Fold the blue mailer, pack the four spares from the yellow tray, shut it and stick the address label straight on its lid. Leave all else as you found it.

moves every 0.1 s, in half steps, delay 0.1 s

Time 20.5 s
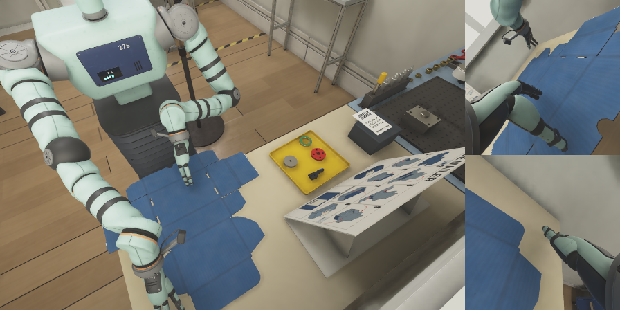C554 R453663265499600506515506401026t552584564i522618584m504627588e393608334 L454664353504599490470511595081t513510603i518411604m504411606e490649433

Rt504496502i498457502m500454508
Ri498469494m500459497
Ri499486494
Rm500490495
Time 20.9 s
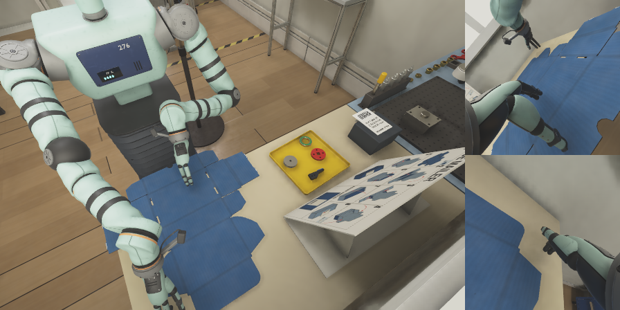C554 R453663265499600506515506401000t553581566i520572591m504581598e393608334 L454664353504599490470511595081t513510603i518411604m504411606e490649433

hold
Rt504496502
Rt505487507
Rt506486507
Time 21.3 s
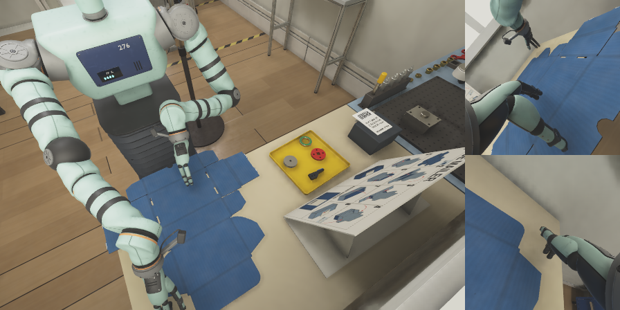C554 R453663265499600506515506401000t555580567i519568588m504571593e393608334 L454664353504599490470511595081t513510603i518411604m504411606e490649433

Rt517475509
Rt524462506
Rt520459504
Rt508458504
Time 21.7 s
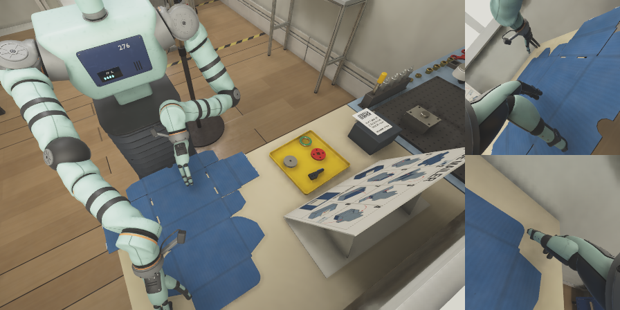C554 R453663265499600506515506401002t572554577i519568588m504571593e393608334 L454664353504599490470511595081t513510603i518411604m504411606e490649433

Rt502463500
Rt500465496
Rt500468491
Rt499474490
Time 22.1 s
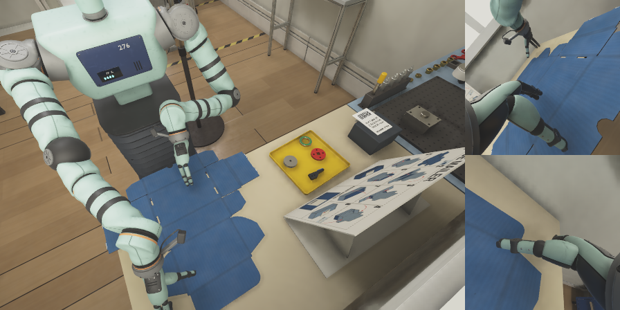C554 R453663265499600506515506401050t581507579i519568588m504571593e393608334 L454664353504599490470511595081t513510603i518411604m504411606e490649433

hold
hold
R496504506 L498504502496500498500
R497512508 L496512502490498497500
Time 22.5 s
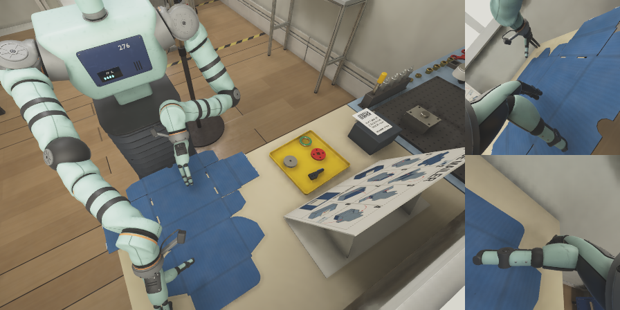C554 R453663265499600506515506401073t581484571i519568588m504571593e393608334 L454664353504599490470511595081t513510603i518411604m504411606e490649433

R497516508498498500500 L496514504486498495500
R495516508 L496514504488500495500
R491508517 L498508502492500499500
R486502525
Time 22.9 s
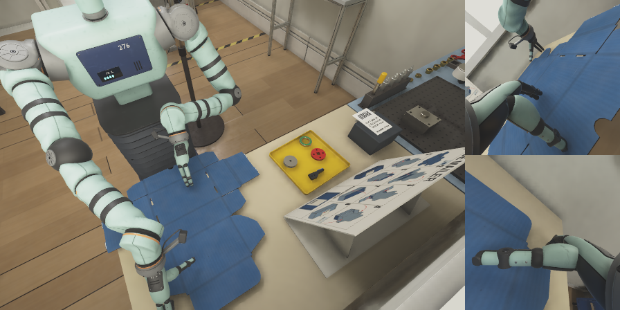C554 R453667266499600505516505401073t581483571i519568588m504571593e393610335 L453668353507598481470520593081t513511603i518411604m504411606e492649437

R482498527 L498498502500500500500
R482498525 L498498502502500500500
R489496519 L498494500514500505500
R495490508 L500490498529500508500e482502467
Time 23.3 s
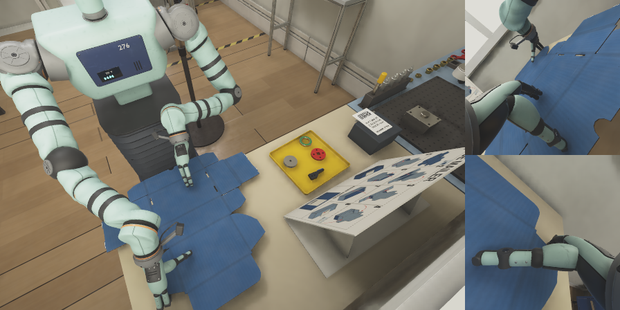C554 R450668271499600504516504401073t581483571i519568588m504571593e385620335 L453668353507598481469520593081t512511603i518411604m504411606e492649437

R496478506502500500500 L500494496535500510500e477500459
R495460508 L500500496533500512500
R491442517 L500502498520500507500
R486426525e479502491
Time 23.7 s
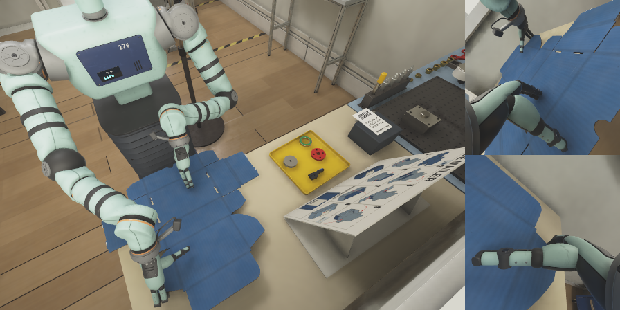C554 R449663273499600505516505401073t581483571i519568588m504571593e383621334 L453667353499600503469497595081t513511603i518411604m503410605e487650430

R480420533 L500508502
R477420544 L500510502504500502500
R471424552500494502500 L500510502
R466432558500488502500
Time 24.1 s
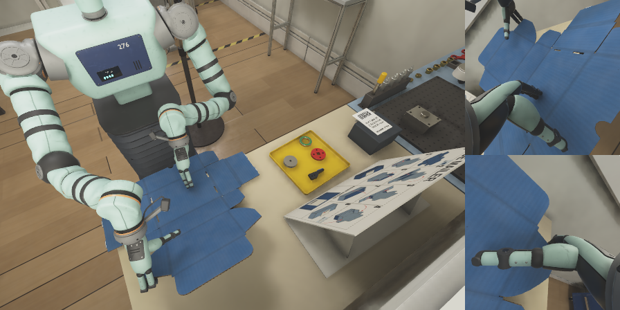C554 R445647280500600505516505401074t581483571i519569589m504571593e378623334 L453666353499600505469495595081t513511603i518411604m503410604e487649429

R460442567500484500500 Lm500502502
R456450571500484500500
R453460577500482502500e494542532
R451470583500482504500e492540535
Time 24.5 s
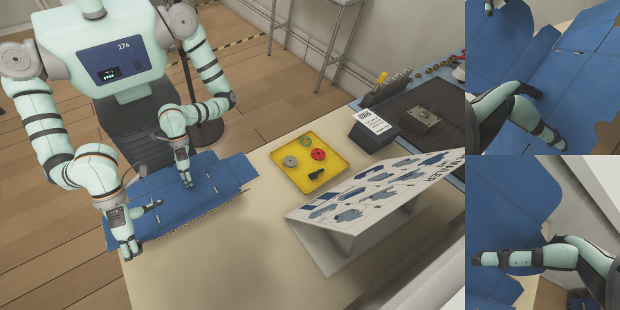C554 R436634294500600504526503404074t581483570i519569589m504571593e374632339 L453667353499600505469495595081t513511603i518411604m503410605e487650429

R449484585502482504500e478534525
R451492583504482502500e422498473
R453506579506486504500e385456431
R451520577512488507500e389438431 Lm500503502
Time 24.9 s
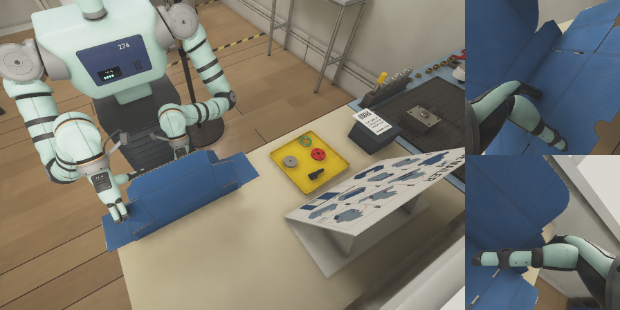C554 R426630312500600503539503408074t581483570i519569589m504571593e364637341 L453667353499600505469495595081t513511603i518411604m504409605e487650429

R454530571514490507500e413446453
R462534562514492507500e434462474
R469534552512494507500e451474487
R477530542510494505500e461480492
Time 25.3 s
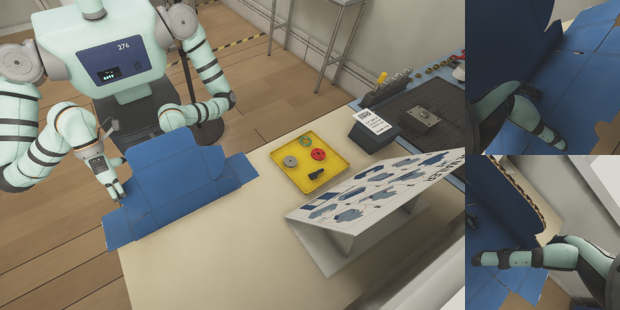C554 R416636328495599509546510412074t581483570i519569588m504571593e344627330 L453666353499600505469495595081t513511603i518411604m503410605e487650429

R491512519506498502500e479478489
R505490492500502500500e497472484
R520470465496504498500e511466479 Lm501504501
R531460444494508496500
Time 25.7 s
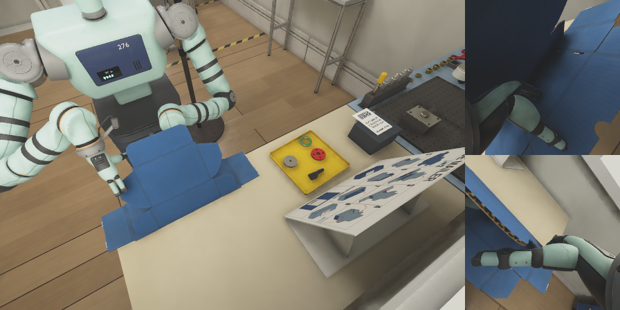C554 R413639332493599512547514413074t580483570i519568588m504571593e340622328 L453666353499600505469495595081t513511603i518411604m503410605e487650429

R538462430492510495500
R539468421490510495500e538504498
R539476413490512495500
R534488410492516497500
